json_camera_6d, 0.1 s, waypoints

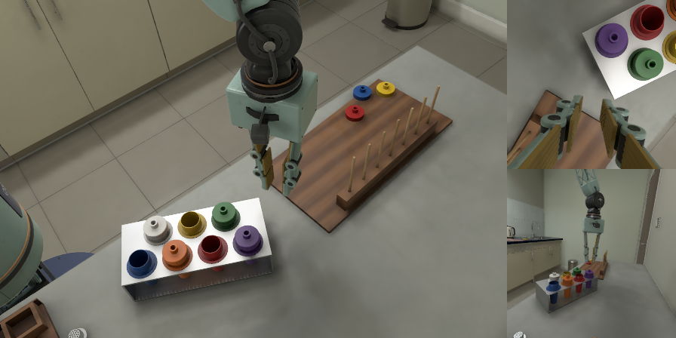R 46 19 839, 8 62 78, -91 -28 31, 29. Base. Camera 1633, -9 -61 -79
{"arm": {"position": [0.046, 0.019, 0.839], "rotation": [-0.411, 0.733, -0.543, -0.908, -0.278, 0.312], "gripper": 0.029}, "base": [0.000, 0.000, 0.000]}

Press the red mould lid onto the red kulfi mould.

{"arm": {"position": [0.077, -0.020, 0.867], "rotation": [-0.410, 0.744, -0.528, -0.908, -0.275, 0.317], "gripper": 0.029}, "base": [0.000, 0.000, 0.000]}
